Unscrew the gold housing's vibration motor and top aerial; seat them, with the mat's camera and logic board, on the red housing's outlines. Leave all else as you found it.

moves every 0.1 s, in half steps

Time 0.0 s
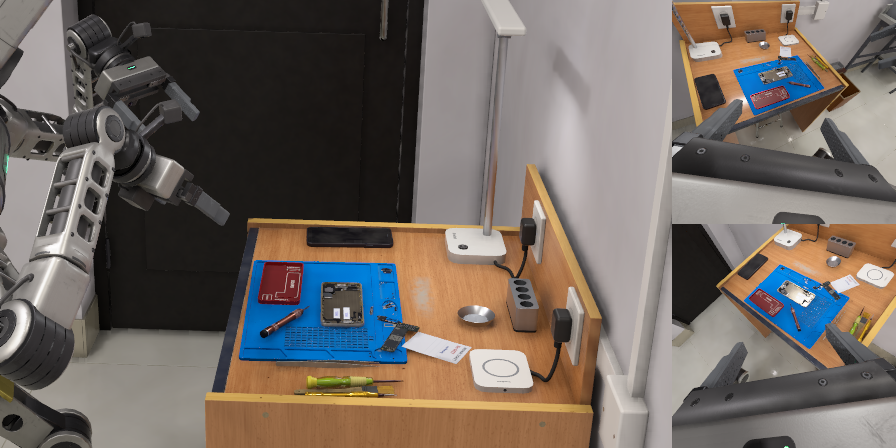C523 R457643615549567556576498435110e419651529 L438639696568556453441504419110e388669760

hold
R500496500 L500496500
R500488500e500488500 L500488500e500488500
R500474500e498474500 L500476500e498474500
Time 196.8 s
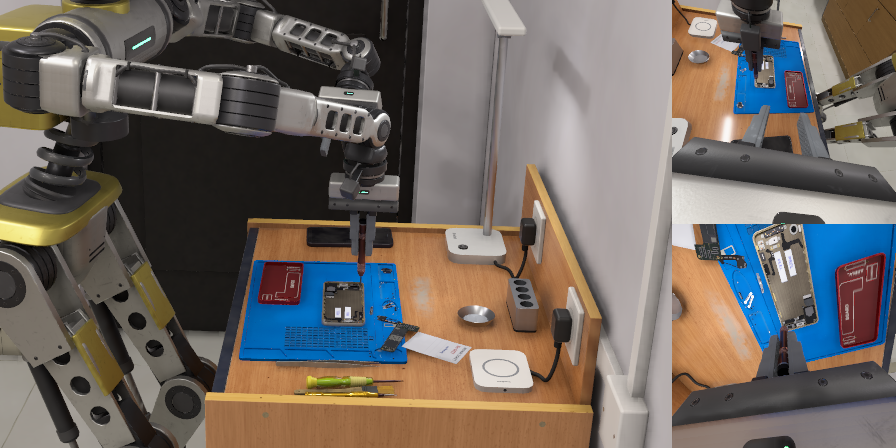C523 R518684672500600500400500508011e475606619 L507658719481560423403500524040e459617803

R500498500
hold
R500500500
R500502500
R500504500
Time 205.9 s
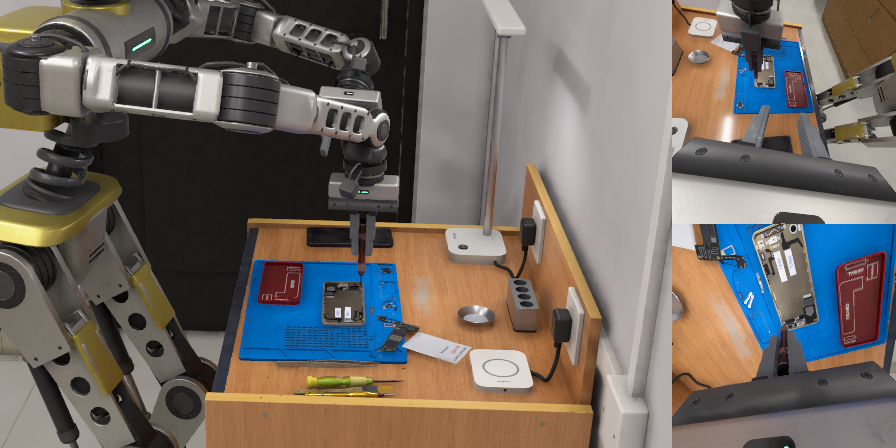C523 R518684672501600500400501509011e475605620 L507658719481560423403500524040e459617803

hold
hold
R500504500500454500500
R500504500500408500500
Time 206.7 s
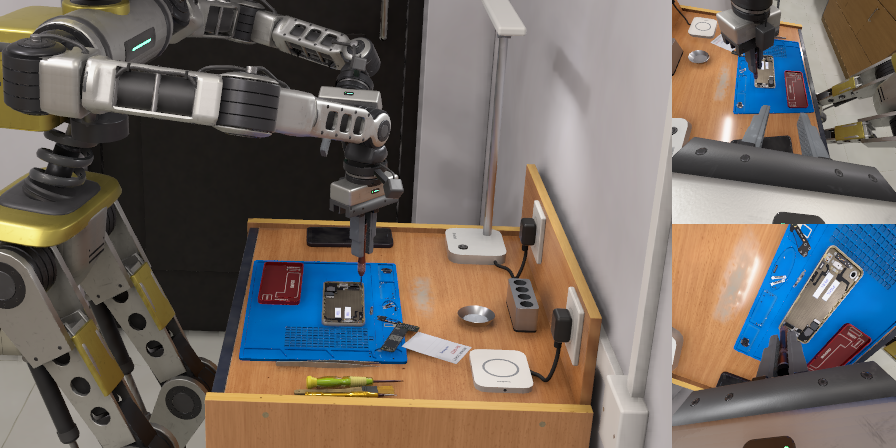C523 R518684672500600500435500424011e475606619 L507658719481560423403500524040e459617803

R500504500500388500500
R501504502498386501500
R500504500500386500500
R500504500500386500500
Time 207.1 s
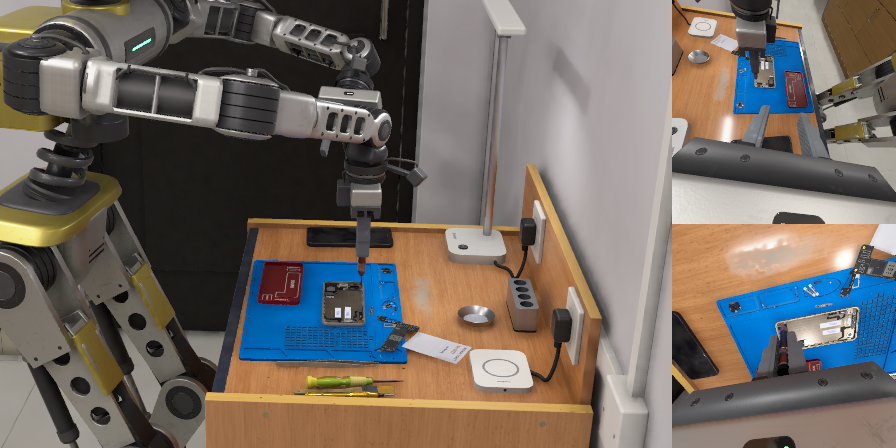C523 R518684672500600500511500401011e475607619 L507658719481560422403500524040e459617803

R500504500500386500500
R500504500500386500500
R498504501500386500500
R498504501500386500500
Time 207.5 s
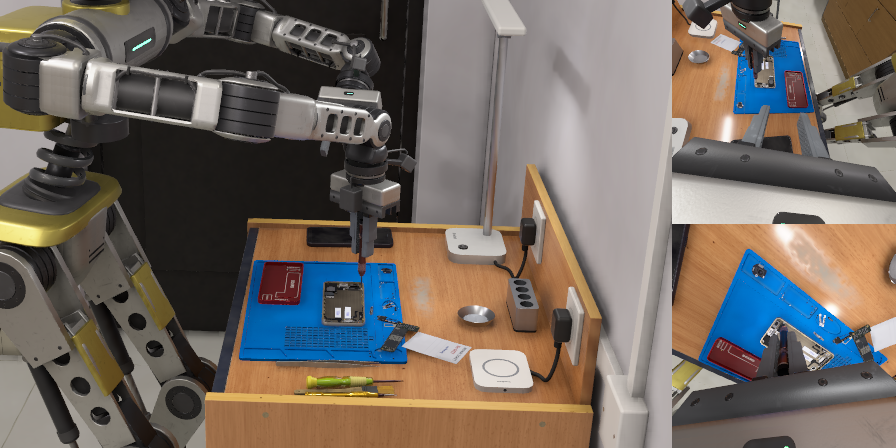C523 R518684672500600500581500441011e475608619 L507658719481560423403500524040e459617803

R500504500500386500500
R500504500500386500500
R500504500500386500500
R500504500500386500500
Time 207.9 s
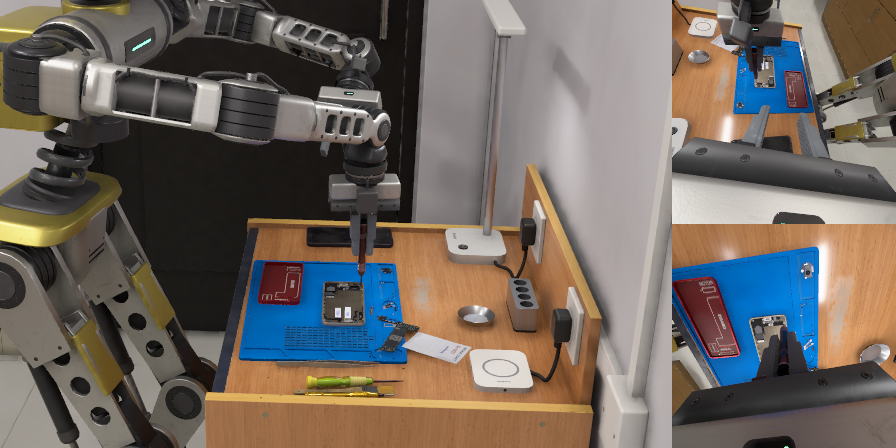C523 R518684672500600500598500520011e474608619 L507658719481560423403500524040e459617803

R499504498500386500500
R499504498500386500500
R500504500500386500500
R499504503498386501500
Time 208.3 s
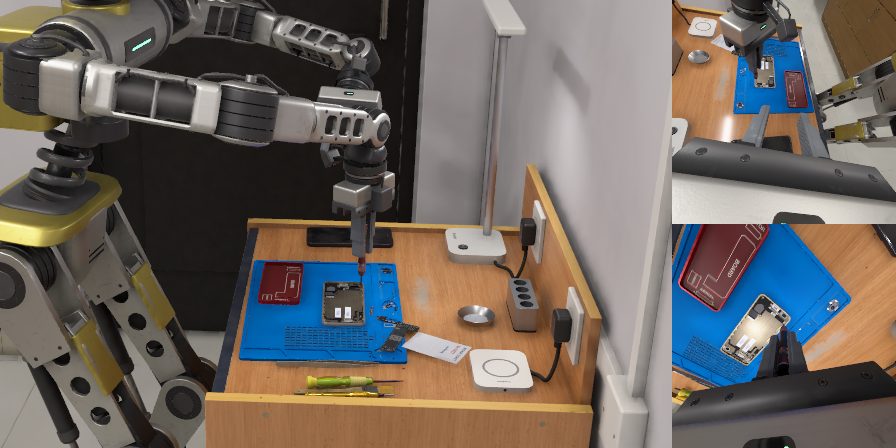C523 R518684672500600500551499586011e474609618 L507658719481560423403500524040e459617803

R499504503498386501500
R499504498500394500500
R501504497501434502500
R501504497501474502500
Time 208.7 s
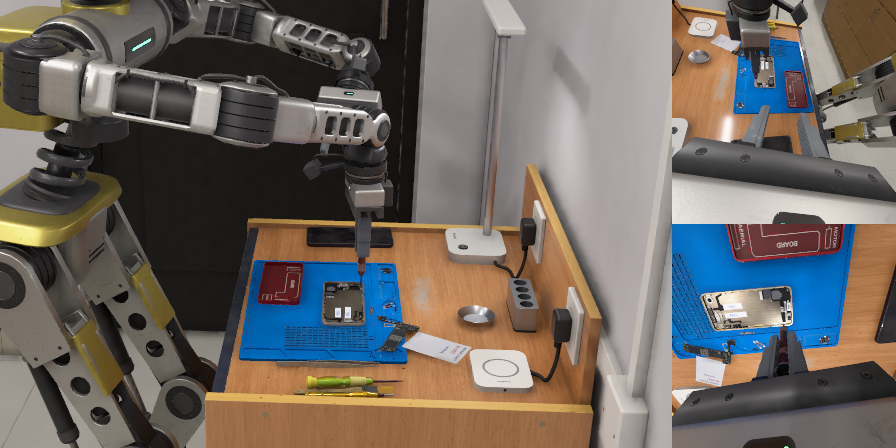C523 R518684672500600500487500599011e474609618 L507658719481560423403500524040e459617803

R500504500
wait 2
R500500500
R500498500
R500494500
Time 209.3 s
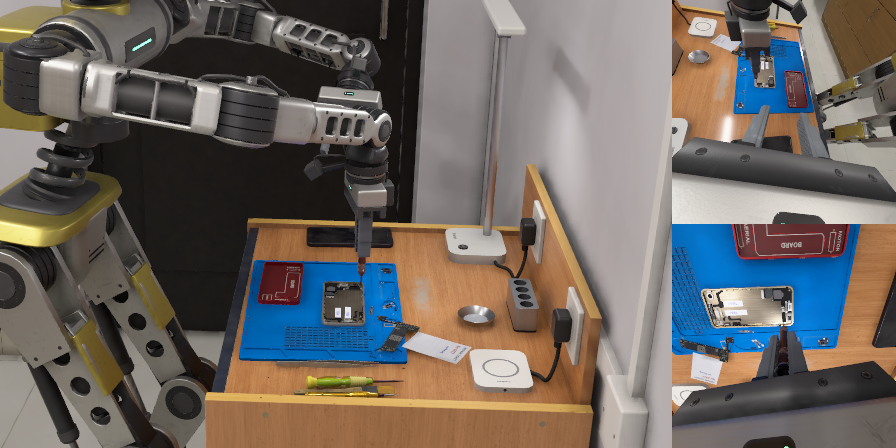C523 R518684672500600500482500598011e474609618 L507658719481560423403500524040e459617803

R500490500
hold
hold
hold
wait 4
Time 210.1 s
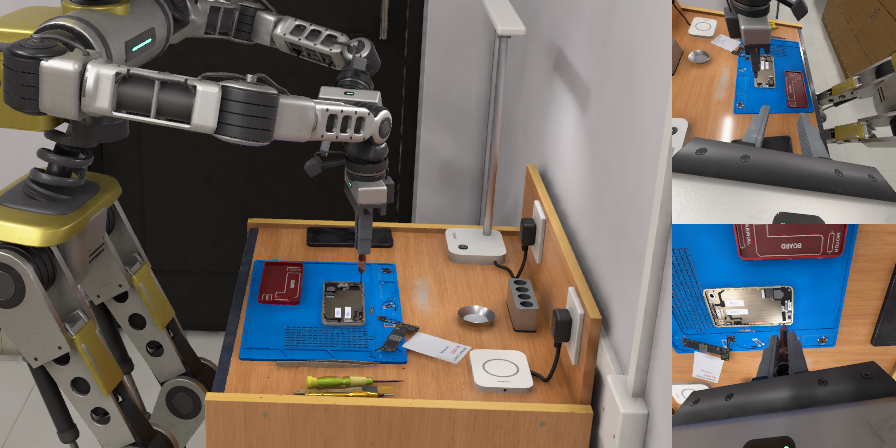C523 R518683672500600500482500598011e474609618 L507658719481560423403500524040e459617803

R500500500500546500500
R500500500500592500500
R500500500500610500500e500488500
R500500500500612500500
